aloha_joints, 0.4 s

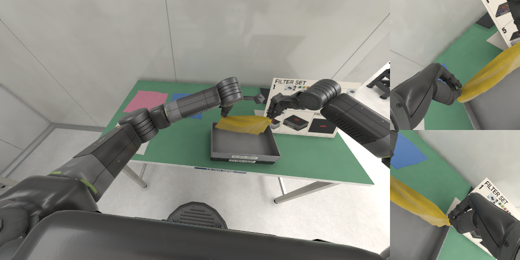R joints 63 60 -61 103 57 -66 36, 528 -300 193, 0 0 -100, 99 10 1, 0, tips 16 38 123, 25 46 124, 5 37 120, -10 43 56, -22 42 51. L joints 67 2 -68 85 28 -92 64, 521 -86 192, 2 0 -100, -100 7 -2, 0, tips 18 -33 123, 25 -47 124, 5 -40 122, -10 -43 56, -22 -42 51. Torso joints 366. Base. Head 6 52. Camera 69 5 631, 61 7 -79, 10 -99 0
[1.176, 0.031, -1.192, 1.477, 0.495, -1.600, 1.122, 0.00, 0.018, -0.033, 0.123, 0.025, -0.047, 0.124, 0.005, -0.040, 0.122, -0.010, -0.043, 0.056, -0.022, -0.042, 0.051, 1.104, 1.043, -1.071, 1.792, 0.995, -1.158, 0.628, 0.00, 0.016, 0.038, 0.123, 0.025, 0.046, 0.124, 0.005, 0.037, 0.120, -0.010, 0.043, 0.056, -0.022, 0.042, 0.051, 0.366, 0.000, 0.000, 0.000, 0.105, 0.906]

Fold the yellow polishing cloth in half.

[1.175, 0.033, -1.192, 1.479, 0.494, -1.600, 1.122, 0.00, 0.018, -0.056, 0.114, 0.019, -0.033, 0.118, 0.004, -0.034, 0.118, -0.010, -0.043, 0.056, -0.021, -0.041, 0.051, 1.102, 1.045, -1.071, 1.793, 0.994, -1.157, 0.627, 0.00, 0.018, 0.058, 0.114, 0.019, 0.034, 0.118, 0.004, 0.034, 0.118, -0.010, 0.043, 0.056, -0.022, 0.042, 0.051, 0.366, 0.000, 0.000, 0.000, 0.107, 0.905]
